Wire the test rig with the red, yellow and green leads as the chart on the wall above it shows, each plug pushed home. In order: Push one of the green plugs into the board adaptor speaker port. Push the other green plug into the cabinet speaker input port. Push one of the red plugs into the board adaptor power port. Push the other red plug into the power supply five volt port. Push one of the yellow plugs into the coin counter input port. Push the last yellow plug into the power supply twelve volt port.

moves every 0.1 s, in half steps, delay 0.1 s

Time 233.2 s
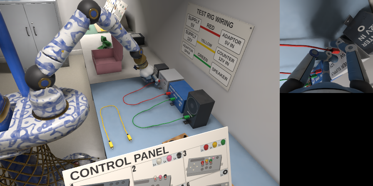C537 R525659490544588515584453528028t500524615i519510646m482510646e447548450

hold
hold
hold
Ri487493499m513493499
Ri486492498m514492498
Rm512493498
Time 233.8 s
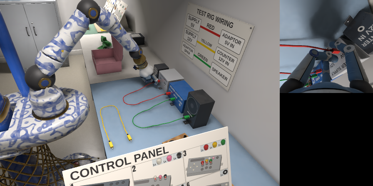C537 R525659490545588515584453528019t500524615i513507647m487507647e447548450

Ri494497498m506497498
hold
R500500500
hold
Rt500500499
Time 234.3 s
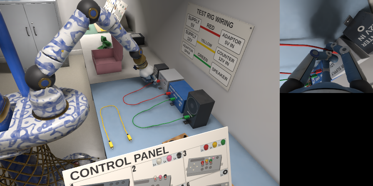C537 R525659490545588515584453528010t500524614i507503645m493503646e447548450

hold
Rt500500499
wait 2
R508498503t500500501
R514496505
R518496505m504500499
R518498505i496501498m505500498
R519498508i495502499m505502498
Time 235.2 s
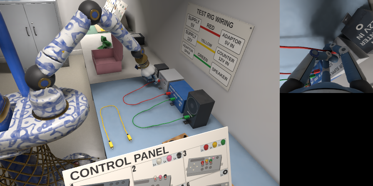C537 R527659491544588515584453528006t500524615i505500644m495500644e449549450

R523498509t500500499i494507500m506506499
R526498508t500500498i494513501m506512500
R528498509t500500499i495520503m507519501
R529498510i498522504m505520502
R535496512i501524505m503522503
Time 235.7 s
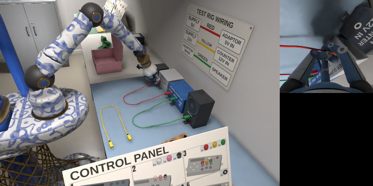C537 R530659492544589514584454528008t500524613i503495642m496495642e451551450

hold
R530498509
R518498505
R504498501
R492498497501500498500
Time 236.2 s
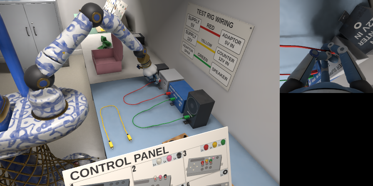C537 R529659492544589515584454528007t500524613i503496642m496496643e451551450

R489498495
R495496497t500500499i500499500m500500499
Ri500495499m500494498
Rt500500501
Rt500500501i497495498m502494498
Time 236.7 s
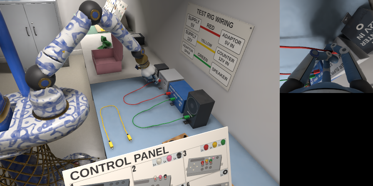C537 R528659491544588515584453528008t500524612i505503645m495503644e449549450

Ri496495497m501499500
Rt500500501i495496496m501501500
Ri495499497m500503501
Ri498501499
Ri499502500
Rt500500499
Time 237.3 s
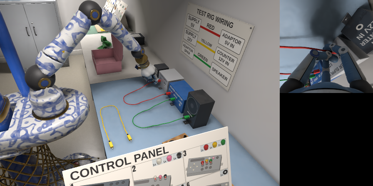C537 R527659491544588515584453528005t500524614i504501644m496500644e449549450

Ri499501500
Rt500500499
Ri513509502m487509502
Ri510508499
Rt500500501i510508499m486508502
Ri511506501m491505501
Ri507503503m496503501
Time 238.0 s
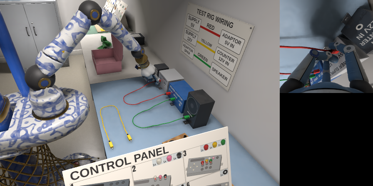C537 R527659491545588515584453528023t500524613i514509644m484509646e449549450

Rm499501500
Ri500500501
hold
hold
hold
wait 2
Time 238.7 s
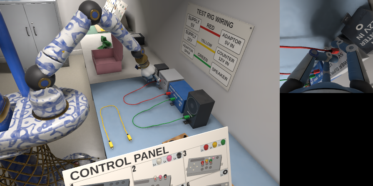C537 R527659491545588515584453528031t500524614i520512647m481512646e449549450

hold
hold
R491480496
R478458493
R467438485500504500500
R461430471500508500500
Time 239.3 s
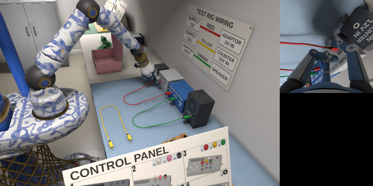C537 R525654490545588515584453528031t500524614i520512647m481512646e446546448

R461444447499522502500
R462466424501536503500
R466484407501544503500
R469494397501550503500
R470498390501556503500
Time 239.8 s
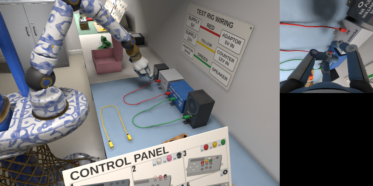C537 R515642474546589505588454507031t500524614i520512647m481512646e431534443

R470500388498556503500
R470498390498556503500
R471498389498556503500
R471500389501556503500
R471500389501556503500
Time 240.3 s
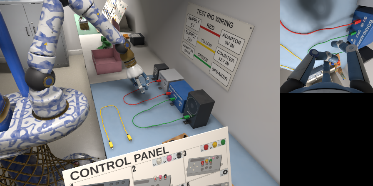C537 R506642443540590483581456461030t500524614i520512647m481512646e424530441

R470498388498556503500
R471498389498554503500e507496483
R473500390499554502500
R471502389501554503500
R471510396501546503500
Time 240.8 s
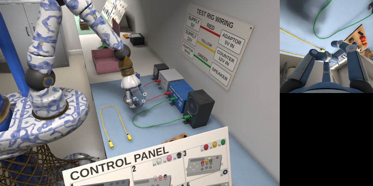C537 R498642412525591467552459426031t500524614i520512647m481512646e424528436

R475520408499534502500
R480530426499518502500
R485532447499506502500
R492520473
R498506492
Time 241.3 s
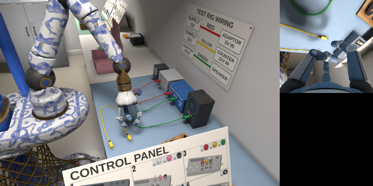C537 R491648389514592462532460414031t500524614i520512647m481512646e432530433

hold
hold
hold
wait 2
R497518501498494499500
R496536502498490499500
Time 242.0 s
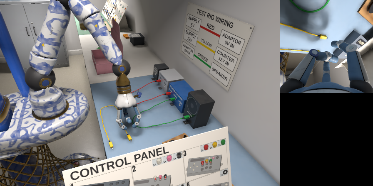C537 R491649388514591462532460414031t500524614i520512647m481512646e433531433

R498550503500490500500
R496556502500490500500
R497550501
R499536502
R500518500
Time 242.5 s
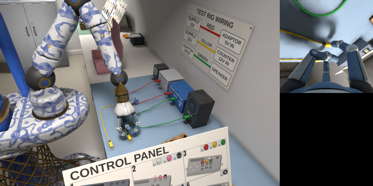C537 R490662389517591462539459418031t500524614i520512647m481512646e442537437

hold
hold
hold
hold
hold
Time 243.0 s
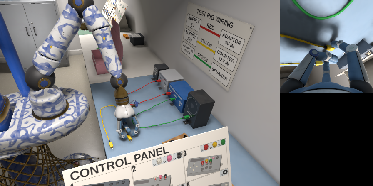C537 R490664389517591463538459417031t500524614i520512647m481512646e444539438

hold
Ri485491498m515491497
Ri478487487m522487487
Ri478487486m522487486
Ri478490485m522490485
Ri476495484m524495484
Ri474499484m525499484
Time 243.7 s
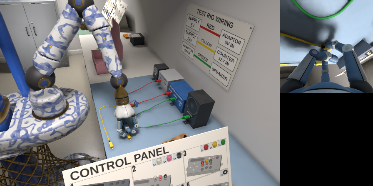C537 R490664389517591463538459417015t500524614i512500642m489499642e444539438

hold
Rt500500499
hold
hold
R500476500
R499450502
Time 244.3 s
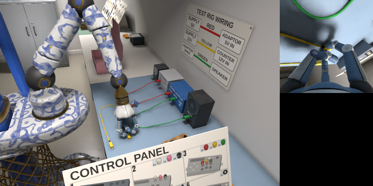C537 R490664389517591463538459417015t500524613i511500642m489500642e444539438

R498426506500498500500
R499410516500494500500
R497408539498488499500
R493414563498480499500e407458459
R493422578498474499500e415464440
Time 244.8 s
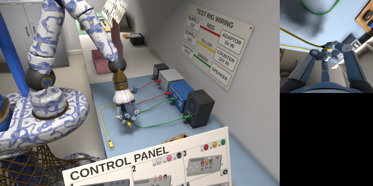C537 R490644394520591464543459419015t500524613i511501642m489500642e425527432

R494426583497472498500e432474430
R496434591496470499500
R503448596497470501500
R510464603498468499500
R515480607498466499500
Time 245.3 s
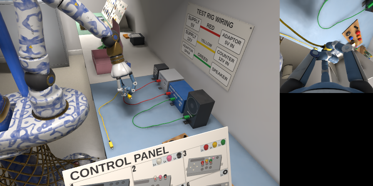C537 R489625417530590469562456435015t500524613i511501642m489500642e408521416

R522492609500464500500
R526500612501464498500
R527502613501464498500
R529502611501464498500
R529504611501464498500
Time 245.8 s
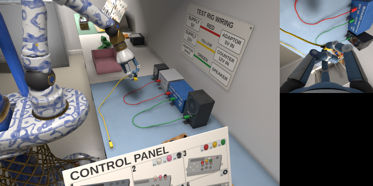C537 R495623448540589479579455459015t500524613i511501642m489500642e410523429

R529504611501464498500
R529504611501464498500
R531506611501462498500
R536518600501460498500
R544532585503458499500
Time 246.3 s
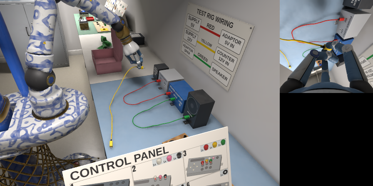C537 R503624479546589493588454488015t500524613i511500642m489500642e416529444

R553552575503454499500
R561568563503452499500
R561578549503462499500
R555578537503474499500
R538566526504486498500
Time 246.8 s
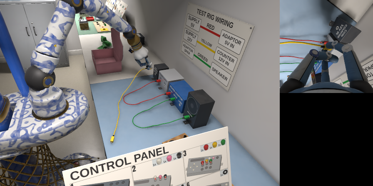C537 R517638499545589511586454523015t500524613i511501642m489500642e433540453

R526550515
R513528506501498498500
R504510501
hold
hold
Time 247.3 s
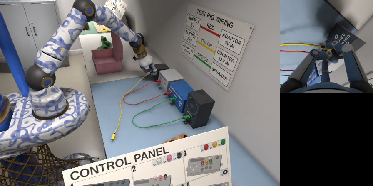C537 R523650504545588515584453528015t500524613i511501642m489500642e441548457

hold
hold
hold
R498506511
R495514521500502500500
R494518527
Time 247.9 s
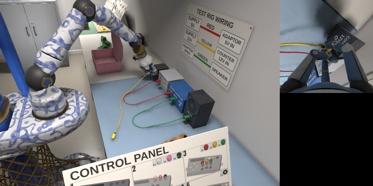C537 R523651505545588515584453528015t500524613i511501642m489500642e441549457

R493518529
R493516524
R494512520
R498508511502502501500
hold
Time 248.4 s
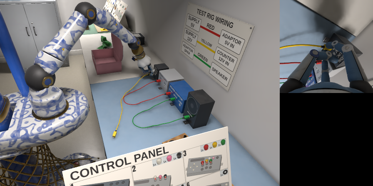C537 R522655512545588515584453527015t500524613i511501642m489500642e440553463

R500498500500500500500
hold
hold
hold
hold
R503502499
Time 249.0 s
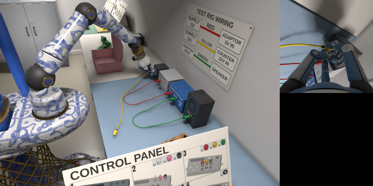C537 R522655512545588515584453527015t500524613i511501642m489500642e440554463

R504504501
R507502500
R507502500
R506502499
R506502499
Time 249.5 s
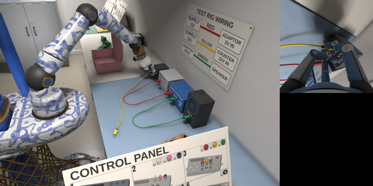C537 R523656512544588515584453527015t500524613i511500642m489500642e442555463

hold
R503500499
hold
hold
hold
R506500502
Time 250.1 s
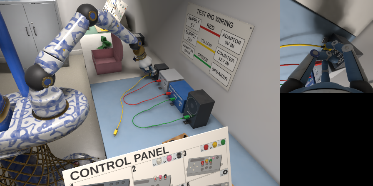C537 R523656512544588515584453527015t500524613i512500642m489500641e442555463

R508500503
R509500504
R511500502
R512502503
R512502503
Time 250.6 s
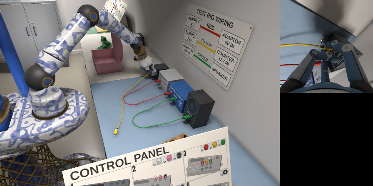C537 R525656513544588515584453527015t500524613i512499641m489498641e443556463

R512502503
R515502503
R515502503
R514504505
R515504506
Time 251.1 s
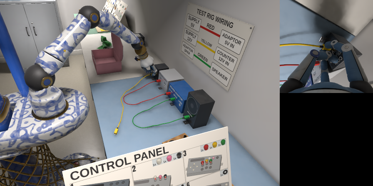C537 R526656513544588515584453527016t500524613i512497640m489497640e444557463

R502502501500500500500t500499495
Rt500498496
Rt500499497
Rt500501503
Rt500501505
Rt500501505
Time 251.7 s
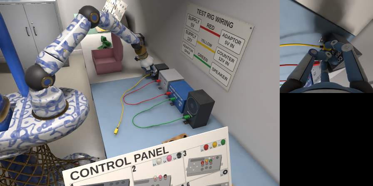C537 R526656513544588515584453527015t500523610i512497640m489497640e444557463

hold
R498502499
R491502496
R491502496
hold
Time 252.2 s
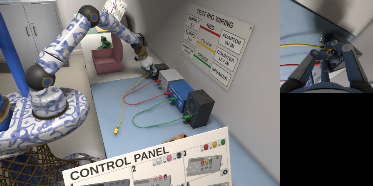C537 R525656513544588515584453527015t500524615i512500642m489500641e443556463

hold
Ri486500492m514499492
Ri511506498m489506498
hold
Ri511505497m489505497
Ri509507502m491507502
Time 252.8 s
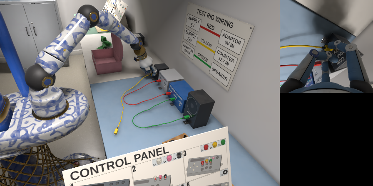C537 R525656513544588515584453527024t500524615i518505640m483505639e443556463

R500498500t500500498i502505505m498505505
Ri496502505m504502505
Ri496500504m505500504
Ri497500503m503500503
Rt500500501
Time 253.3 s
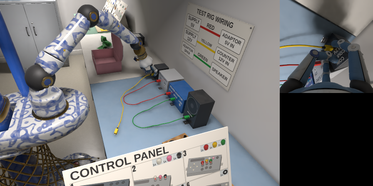C537 R524656513544588515584453527032t500524613i521511645m479511644e443556463

Ri499500501
Rt500500502i499500500
R498496499t500500501
R491480496
R478458493
R467438485500504500500
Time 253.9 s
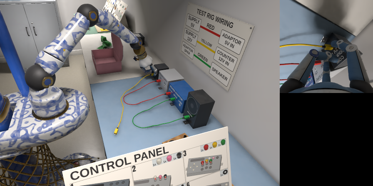C537 R524654512544588515584453527031t500524615i520512647m480511646e442554463

R460432473500510500500
R459446453499524502500
R462468431501538503500
R464486415501550503500
R466498407499556502500
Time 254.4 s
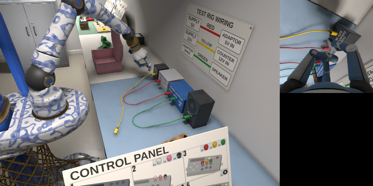C537 R513640502546589508588454512031t500524615i520512647m480511646e429541457

R467502403499558502500
R469502404499558502500
R469502404499560502500
R467502403499560502500
R467502403499558502500
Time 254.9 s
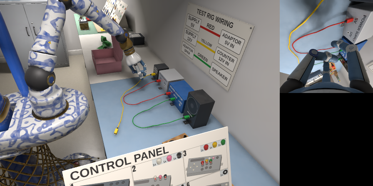C537 R504640475542590485582456464031t500524615i520512647m480511646e418537457

R468502401501558503500
R470502402501560503500
R469502404499560502500
R469502404499558502500
R470502402499558502500
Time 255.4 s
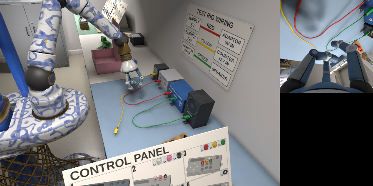C537 R495641447526591467552458426031t500524615i520512647m480511646e415535455

R471502400499558502500
R470502405501558503500
R470502402501558503500
R469504399501556503500
R469512407499548502500
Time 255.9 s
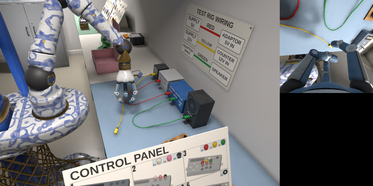C537 R485642420503591460505459409031t500524615i520512647m480511646e420534452

R472522413499538502500
R478530429500520500500
R483532450
R491520474
hold
